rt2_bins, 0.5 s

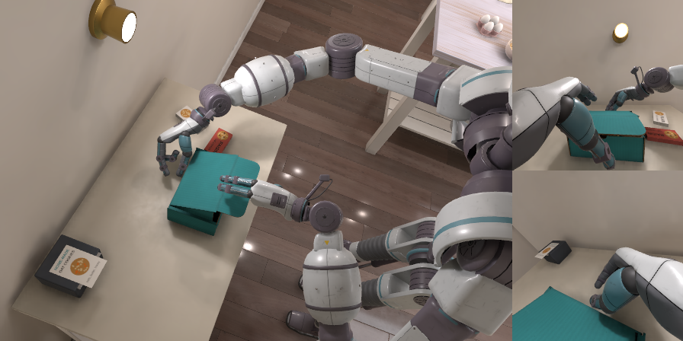R 766 84 68, -31 67 -67, 94 30 -14, 7, tips 21 39 153, 24 77 155, 9 54 93. L 538 93 162, 58 -33 -75, -80 -40 -44, 119, tips 21 14 152, 30 -130 153, 6 -130 155. Base. Camera 504 646 1112, 2 -55 -84, -92 -34 20

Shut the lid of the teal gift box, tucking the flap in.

0 128 128 128 128 128 128 241 128 128 128 128 128 128 128 128 128 134 128 140 128 128 128 0 128 128 128 128 128 128 128 128 128 128 128 128
